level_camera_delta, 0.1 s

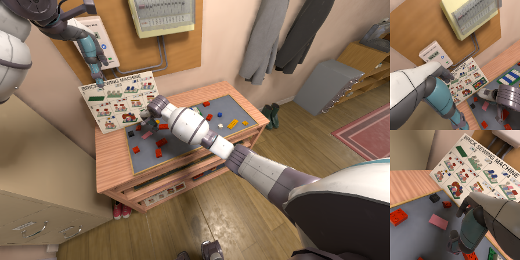R -271 661 551, -1 100 -1, -74 0 68, 25, tips 24 27 133, 25 90 135, 9 54 93. L -324 248 457, 0 100 0, 33 0 -94, 119, tips 22 14 152, 30 -130 154, 6 -130 154. Camera 1497, 0 78 62, 100 0 0

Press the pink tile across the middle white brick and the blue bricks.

R477510484500496500501t500500500i500500500m501500500 L500500500
